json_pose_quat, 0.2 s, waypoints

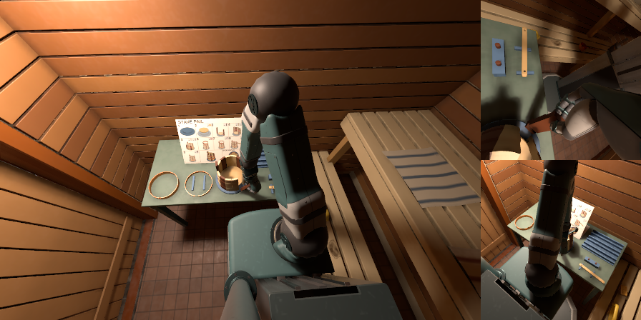R 341 101 951, 29 31 -91, -74 -54 -41, 7, tips 15 35 124, 24 58 125, 6 57 125. Base. Head -4 58. Camera 9 169 1744, 53 -4 -85, -7 -100 0
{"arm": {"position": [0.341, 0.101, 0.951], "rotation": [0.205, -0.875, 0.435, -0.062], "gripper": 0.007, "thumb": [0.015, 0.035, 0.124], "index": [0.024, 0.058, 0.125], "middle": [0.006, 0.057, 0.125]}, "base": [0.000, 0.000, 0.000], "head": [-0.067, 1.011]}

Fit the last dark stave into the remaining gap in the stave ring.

{"arm": {"position": [0.349, 0.105, 0.947], "rotation": [0.211, -0.878, 0.425, -0.060], "gripper": 0.000, "thumb": [0.016, 0.046, 0.120], "index": [0.023, 0.053, 0.123], "middle": [0.006, 0.052, 0.123]}}
